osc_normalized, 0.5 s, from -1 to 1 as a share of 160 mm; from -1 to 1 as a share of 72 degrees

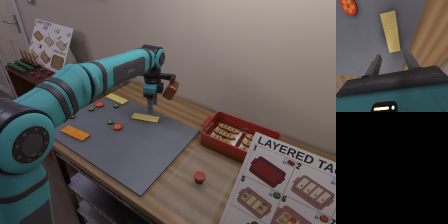R 622 332 90, 1 -1 -100, 72 70 0, 60. Camera 208 -360 620, 48 67 -57, 82 -56 3

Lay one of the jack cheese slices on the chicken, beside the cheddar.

[-0.057, 0.092, -0.110, -0.001, 0.001, -0.005, -0.09]
